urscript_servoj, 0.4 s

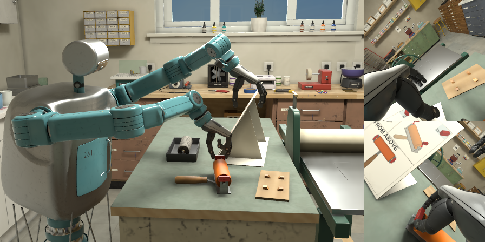R joints 109 -7 -89 67 -115 71 -121, 589 138 70, 0 0 -100, 94 34 0, 17, tips 15 24 124, 16 68 125, 7 44 63. L joints 130 19 -91 59 76 -89 56, 678 174 255, 0 0 -100, -95 -32 0, 68, tips 15 -5 125, 21 -88 126, 4 -88 126. Torso joints 202. Base. Camera 937 -1165 511, -34 91 -23, 94 35 -1
servoj([1.9046, -0.1303, -1.5592, 1.1671, -2.0146, 1.2455, -2.1128]) # right
rq_move(210) # right
set_thumb([0.015, 0.024, 0.124]) # right
set_index([0.016, 0.068, 0.125]) # right
set_middle([0.007, 0.044, 0.063]) # right
servoj([2.2609, 0.3274, -1.5944, 1.0240, 1.3302, -1.5611, 0.9799]) # left
rq_move(74) # left
set_thumb([0.015, -0.005, 0.125]) # left
set_index([0.021, -0.088, 0.126]) # left
set_middle([0.004, -0.088, 0.126]) # left
set_torso([0.202])
set_base([0.000, 0.000, 0.0000])

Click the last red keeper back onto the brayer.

servoj([1.8956, -0.1126, -1.5663, 1.1845, -2.0218, 1.2349, -2.1098]) # right
rq_move(251) # right
set_thumb([0.016, 0.036, 0.121]) # right
set_index([0.017, 0.057, 0.122]) # right
servoj([2.2605, 0.3260, -1.5945, 1.0213, 1.3302, -1.5608, 0.9787]) # left
set_thumb([0.016, -0.005, 0.125]) # left
